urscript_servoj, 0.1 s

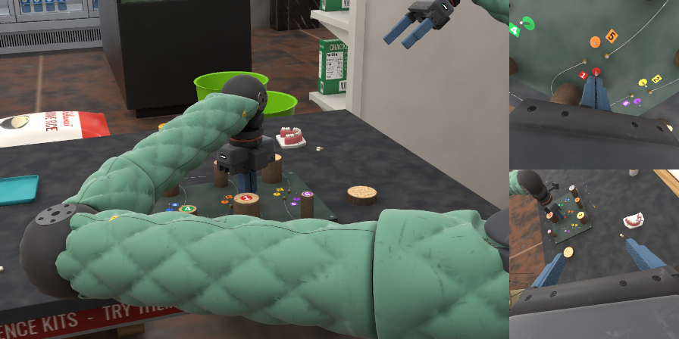R joints 66 61 -36 102 -72 81 -19, 784 -367 288, 30 68 -66, 86 -49 -11, 110. L joints 80 34 -78 102 -95 99 71, 768 73 30, -4 0 -100, 7 -100 0, 1. Torso joints 460. Camera -129 729 555, 74 -55 -38, -61 -80 -2
servoj([1.1497, 1.0638, -0.6342, 1.7718, -1.2601, 1.4094, -0.3338]) # right
rq_move(0) # right
servoj([1.4030, 0.5916, -1.3594, 1.7737, -1.6604, 1.7216, 1.2316]) # left
rq_move(252) # left
set_torso([0.460])

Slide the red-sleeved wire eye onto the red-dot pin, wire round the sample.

servoj([1.3979, 0.5917, -1.3622, 1.7730, -1.6657, 1.7166, 1.2302]) # left
rq_move(254) # left
